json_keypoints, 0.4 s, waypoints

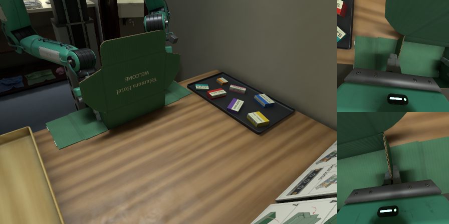R 446 -109 778, 40 0 -92, 1 -100 0, 3. L 432 168 852, 37 -11 -92, -1 -99 11, 0. Base. Camera 1086 -279 1279, -64 48 -61, 58 81 4
{"right": {"points": [398.1, -109.5, 888.0, 445.9, -97.6, 777.9, 446.2, -120.3, 778.0]}, "left": {"points": [387.1, 180.7, 962.9, 431.9, 158.0, 853.4, 432.1, 177.8, 851.2]}, "base": [0.0, 0.0, 0.000]}

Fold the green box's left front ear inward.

{"right": {"points": [394.1, -108.8, 877.0, 442.6, -99.4, 767.2, 442.9, -119.4, 767.4]}, "left": {"points": [274.2, 280.8, 908.1, 328.6, 228.6, 814.3, 329.6, 247.0, 806.7]}, "base": [0.2, -0.1, -0.001]}
